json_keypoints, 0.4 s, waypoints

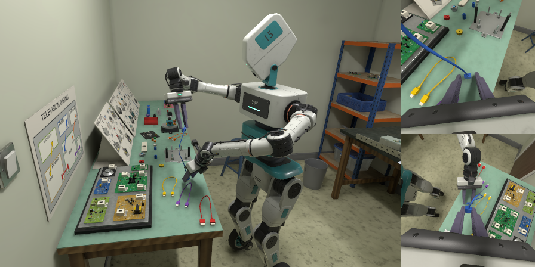R 510 -86 1126, 0 40 -91, 100 1 0, 20. L 514 -14 878, 7 -59 -81, -97 -24 9, 42. Base. Camera 1017 1001 1565, -45 -81 -37, -88 48 2
{"right": {"points": [510.7, -134.7, 1235.4, 490.5, -86.3, 1125.7, 530.1, -85.9, 1125.6]}, "left": {"points": [505.2, 56.3, 974.8, 484.0, -21.5, 880.8, 543.6, -6.5, 875.2]}, "base": [0.0, 0.0, 0.000]}

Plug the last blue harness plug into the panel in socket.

{"right": {"points": [510.8, -134.8, 1235.4, 500.0, -86.2, 1125.7, 520.4, -86.1, 1125.6]}, "left": {"points": [504.9, 56.3, 974.8, 504.2, -16.5, 878.9, 523.5, -11.6, 877.1]}}
